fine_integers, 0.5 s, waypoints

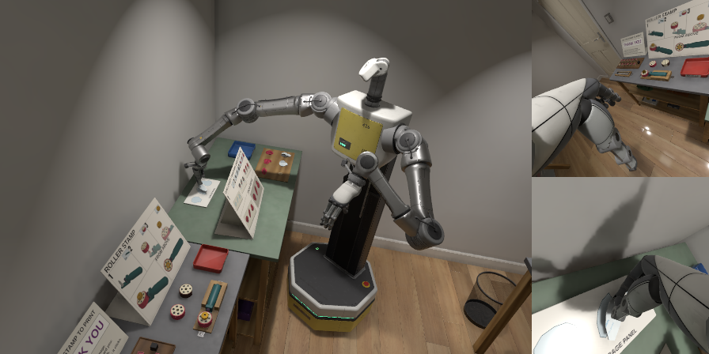R 523 -670 41, 2 24 -97, -36 -91 -23, 0, tips 18 43 122, 19 57 124, 7 47 78, -11 43 69. L 524 205 395, 0 0 -100, -100 0 0, 104, tips 9 10 133, 25 -112 135, 6 -113 135, -11 -113 131. Base. Camera 1472 722 1273, -60 -56 -57, -72 69 8
52252,-66965,4105,-28505,5276,350,0,1840,4288,12218,1937,5714,12408,696,4657,7782,-1083,4318,6936,52413,20459,39546,22201,-22207,-44,10370,876,995,13308,2487,-11244,13485,649,-11261,13530,-1133,-11325,13128,0,0,0

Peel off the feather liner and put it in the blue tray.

52938,-67010,2795,-28600,5164,298,36,1823,4406,12151,1935,5541,12323,687,4667,7836,-1085,4319,6927,52436,20443,39537,22200,-22205,-35,10370,876,995,13308,2487,-11244,13485,649,-11261,13530,-1133,-11325,13128,3,0,1
